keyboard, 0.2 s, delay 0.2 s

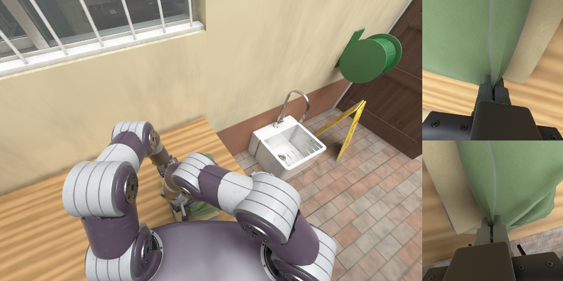R -95 839 263, 20 98 5, 85 -20 49, 8. L -190 838 431, 1 97 25, -88 12 -47, 8. Base. Camera 1731, 0 80 60, 100 0 0

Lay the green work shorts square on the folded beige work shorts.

R> a12 f12 s7 k1 j1 x2 L> a12 f11 s7 k1 x3
